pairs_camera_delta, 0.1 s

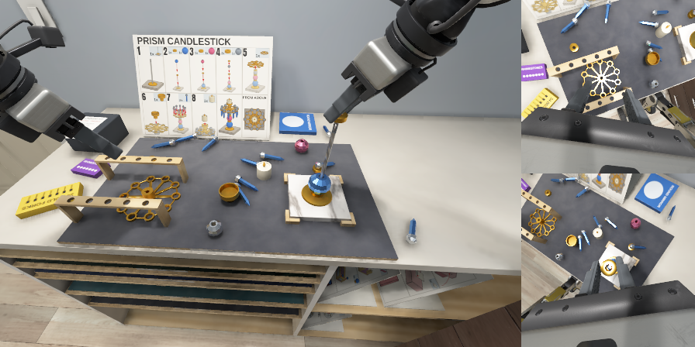R 130 -105 356, -33 36 87, 75 -46 48, 28. L -273 -50 369, 24 41 88, 82 39 -41, 58. Base. Head 3 44. Camera 411, 0 -72 -69

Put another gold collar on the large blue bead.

R: position x=+1 y=+1 z=+2 grip=-8 | L: position x=+0 y=+0 z=+0 | base forward=+0 left=+0 turn_left=+0.0
